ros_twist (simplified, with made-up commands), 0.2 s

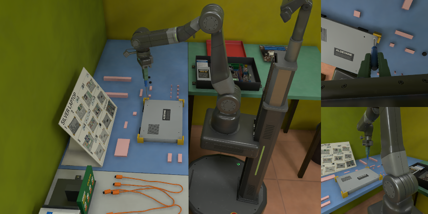R 502 -26 171, -9 12 -99, 53 -84 -15, 13. Base. Camera 95 1314 1151, 18 -74 -65, -97 -24 0

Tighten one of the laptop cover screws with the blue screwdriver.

twist: {linear: {x: 0.002, y: -0.004, z: 0.012}, angular: {x: 0.07, y: -0.12, z: 1.01}}
gripper: {position: 0.004}
cmd_vel: {linear: {x: 0.000, y: 0.000}, angular: {z: 0.00}}
